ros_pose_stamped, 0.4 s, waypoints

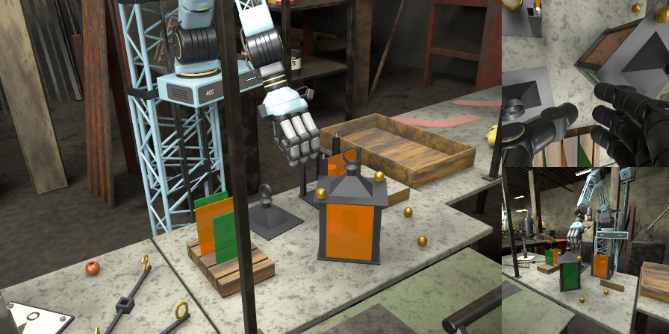R 655 -206 1006, 36 -3 -93, 89 -30 35, 16, tips 0 -21 175, 30 19 178, 0 19 178, -30 19 178. Base. Camera 1318 -1059 1486, -63 65 -42, 74 67 -6
pose: {position: {x: 0.6555, y: -0.2062, z: 1.0062}, orientation: {x: 0.794, y: 0.580, z: 0.138, w: 0.118}}
gripper: {position: 0.0164}
thumb: {thumb_x: 0.0000, thumb_y: -0.0211, thumb_z: 0.1754}
index: {index_x: 0.0303, index_y: 0.0185, index_z: 0.1777}
middle: {middle_x: 0.0000, middle_y: 0.0187, middle_z: 0.1778}
ring: {ring_x: -0.0303, ring_y: 0.0186, ring_z: 0.1777}
base: {forward: 0.0000, left: 0.0000, turn_left: 0.000}

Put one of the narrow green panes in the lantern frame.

pose: {position: {x: 0.6467, y: -0.3500, z: 1.0087}, orientation: {x: 0.796, y: 0.588, z: 0.130, w: 0.065}}
thumb: {thumb_x: 0.0000, thumb_y: -0.0218, thumb_z: 0.1752}
index: {index_x: 0.0303, index_y: 0.0187, index_z: 0.1776}
middle: {middle_x: 0.0000, middle_y: 0.0184, middle_z: 0.1777}
ring: {ring_x: -0.0303, ring_y: 0.0182, ring_z: 0.1778}
base: {forward: -0.0001, left: 0.0000, turn_left: 0.000}
